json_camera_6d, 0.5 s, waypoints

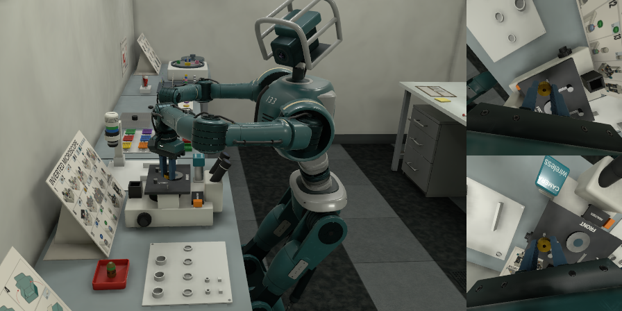R -227 -10 1664, -4 92 39, 71 30 -64, 24. L -211 61 1499, -1 92 39, -82 -24 52, 24. Base. Camera 847, 3 -92 -39
{"right": {"position": [-0.227, -0.010, 1.664], "rotation": [0.708, -0.246, 0.662, 0.705, 0.300, -0.642], "gripper": 0.024}, "left": {"position": [-0.211, 0.061, 1.499], "rotation": [-0.575, 0.314, -0.756, -0.818, -0.237, 0.524], "gripper": 0.024}, "base": [0.000, 0.000, 0.000]}

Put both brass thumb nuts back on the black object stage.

{"right": {"position": [-0.227, -0.010, 1.664], "rotation": [0.709, -0.244, 0.662, 0.704, 0.300, -0.644], "gripper": 0.016}, "left": {"position": [-0.215, 0.057, 1.507], "rotation": [-0.501, 0.334, -0.798, -0.865, -0.209, 0.456], "gripper": 0.016}, "base": [0.000, 0.000, 0.000]}
